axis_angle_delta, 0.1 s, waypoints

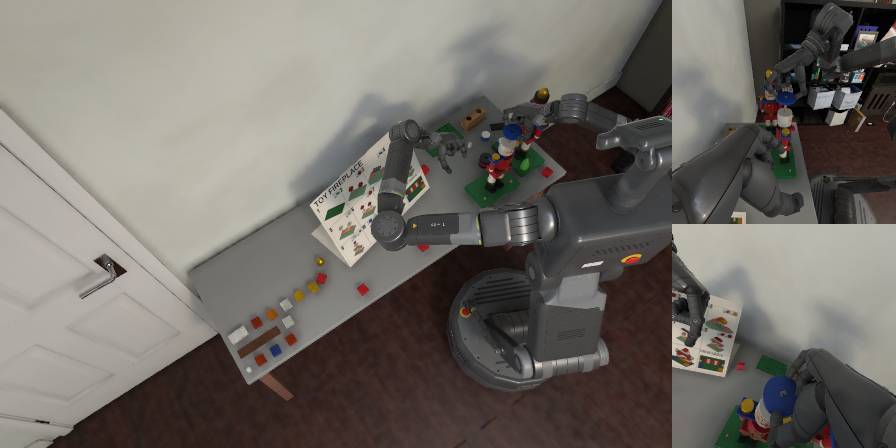R 407 79 355, -6 27 -96, 92 38 5, 34, tips 16 13 112, 15 79 111, 6 45 63, -10 43 56, -22 42 51. L 331 278 350, -48 -39 -79, -63 78 0, 41, tips 15 -8 125, 15 -85 126, 6 -43 74, -10 -40 66, -21 -39 59. Base. Camera -504 668 1684, 46 1 -89, -14 -99 -8

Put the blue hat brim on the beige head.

right position: 0.0 0.0 -0.4; rotation: 0.71 0.23 0.67 0.1; gripper: 1.9; thumb: 0.0 0.8 -0.1; index: 0.1 -0.8 -0.2; middle: 0.0 0.0 0.0; ring: 0.0 0.0 0.0; little: 0.1 -0.1 0.0
left position: 0.0 0.0 0.0; rotation: 0.59 -0.30 0.75 0.3; gripper: 4.2; thumb: 0.0 0.0 0.0; index: 0.0 0.0 0.0; middle: 0.0 -0.1 -0.1; ring: 0.0 0.0 0.0; little: 0.0 0.0 -0.1
base: 0.0 0.0 0.0
